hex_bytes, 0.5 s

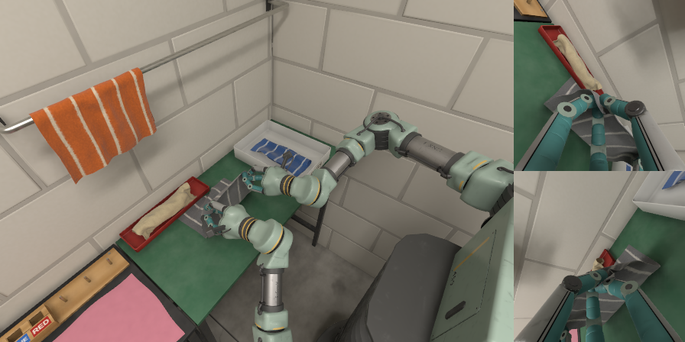R -46 646 614, -75 30 58, 24 95 -18, 6, tips 0 5 144, -14 7 137, -11 -7 144. L -156 648 474, -75 30 59, -23 -95 19, 0, tips 0 8 148, 5 -4 147, -5 -5 148. Base. Camera 1625, -2 72 70, 100 3 0

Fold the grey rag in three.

8009B57238458017FCADE8008008008008008008008008007FE6417217B77FD7FEA24800800800800800800800800800800800800
